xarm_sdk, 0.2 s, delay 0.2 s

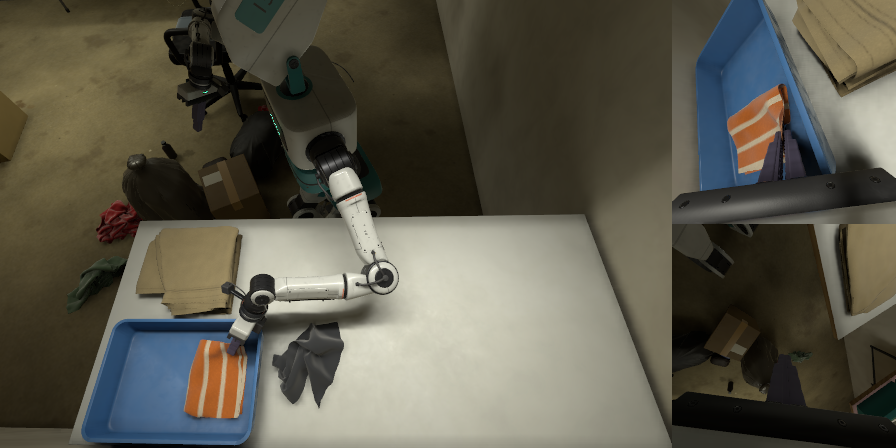R 383 -201 1020, 42 0 -91, 78 50 36, 0. L 491 504 853, 59 20 -78, -48 -70 -54, 5. Base. Camera 232 785 1869, -14 -46 -88, -92 38 -5
right.set_servo_cartesian([382.9, -200.6, 1019.7, 158.2, 12.3, 117.9])
right.set_gripper_position(0)
left.set_servo_cartesian([490.5, 504.3, 852.9, -145.4, -18.6, -46.7])
left.set_gripper_position(32)
base.move(0.0, 0.0, 0.0)

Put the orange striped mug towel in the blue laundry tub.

right.set_servo_cartesian([383.1, -200.4, 1019.6, 158.2, 12.2, 117.9])
right.set_gripper_position(1)
left.set_servo_cartesian([489.2, 502.6, 849.5, -146.7, -19.3, -45.9])
left.set_gripper_position(0)
base.move(-0.2, 0.0, 0.0)
